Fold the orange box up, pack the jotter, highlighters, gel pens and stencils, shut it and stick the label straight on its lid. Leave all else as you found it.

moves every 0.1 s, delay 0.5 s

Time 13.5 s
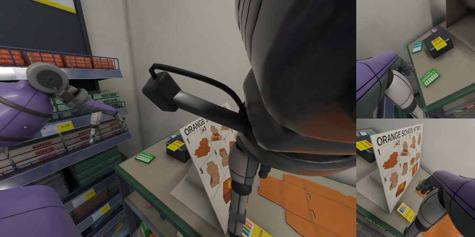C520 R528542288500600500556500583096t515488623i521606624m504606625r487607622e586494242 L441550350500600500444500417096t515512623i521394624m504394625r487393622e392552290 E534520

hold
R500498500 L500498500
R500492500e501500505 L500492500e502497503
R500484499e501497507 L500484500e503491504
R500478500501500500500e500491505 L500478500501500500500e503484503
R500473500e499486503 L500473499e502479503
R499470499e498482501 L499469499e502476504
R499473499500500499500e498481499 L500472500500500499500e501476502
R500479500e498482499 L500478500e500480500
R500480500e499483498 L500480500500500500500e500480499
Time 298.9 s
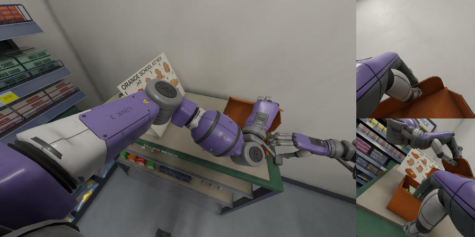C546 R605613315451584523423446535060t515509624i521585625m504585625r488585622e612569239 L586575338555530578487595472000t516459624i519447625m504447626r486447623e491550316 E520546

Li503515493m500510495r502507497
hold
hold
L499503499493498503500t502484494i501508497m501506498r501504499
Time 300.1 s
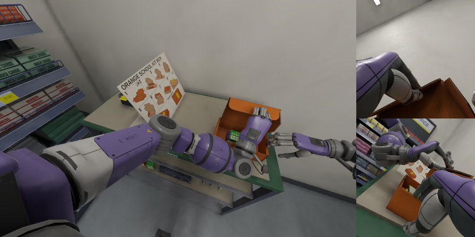C546 R605612315451584523424446535060t515509624i521585625m504585625r488585622e612569239 L585581336554513583495599488003t515463625i517446626m504445626r486445624e490572306 E520546

L506499512476500511500t500518500i501482501m500488500r501482499e503483506
L505500511476500511500t500519500i503483501m500482500r501483500e506480506
Rm499492499 L505498510475500511500t500519499i503484500m500480500r500484500e508476507
L505501509476500511500t500518500i502483500m500479500r500484500e510479504
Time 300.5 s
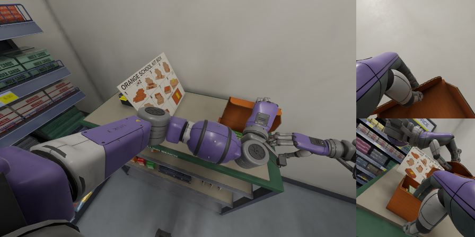C546 R605612315451584523423446535060t515509624i521585625m505584625r488585622e612569239 L586577338548553570478584451018t515470624i517437624m504436625r486437622e484566312 E520546

L504504508476500511500i501489500r500488500e512483501
L502508505476500511500t500506500e512487499
L501510502477500510500r500498500e511484499
L500510499480500509500e510481500
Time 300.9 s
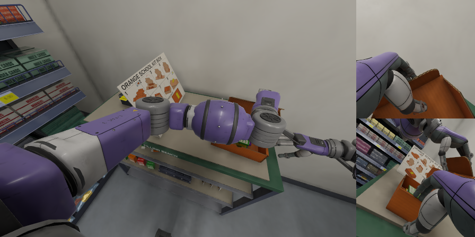C546 R605613315451584523423446535060t515509624i521585625m505584625r488585622e612569239 L587577342538577551468563429055t515489625i519417625m504420626r487417622e486561314 E520546

L500507498484500507500e508481501
L500506498491500505500e505489500
hold
hold
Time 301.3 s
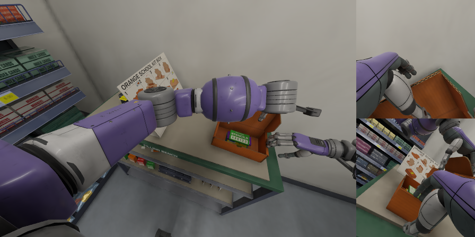C546 R605612315451584523423446535060t515509624i521585625m504584625r488585622e612569239 L588580343525595520460529413085t515503625i521404625m504404626r487403622e490553315 E520546

L495500489499500500500e493494505
Rm500493500 L490501477498501501500e489493507
L489501477497500501500e490496505
L491501481497500501500
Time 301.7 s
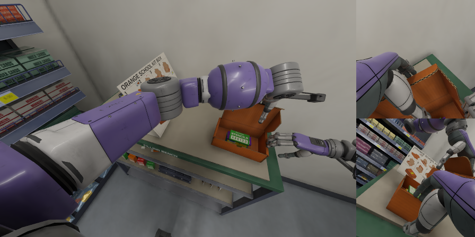C546 R605612315451584523423446535060t515509624i521585625m504584625r488585622e612569239 L587582341516599502459509409085t515503624i521404625m504403625r487403622e494546315 E520546

L492502483498500501500
Rm500492500 L492503482498500501500
L492505482497500501500
Rr499500500 L493506483497500502500
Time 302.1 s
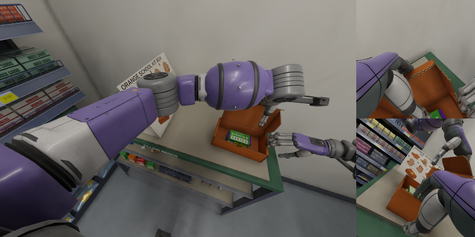C546 R605613315451584523423446535060t515509624i521585625m504585625r488585622e612569239 L584582334515599500458507409085t515503624i521403625m504403625r487403622e491544317 E520546

L493508484497500502500
L494511485m500503500
L494513487
L495514488r500501500
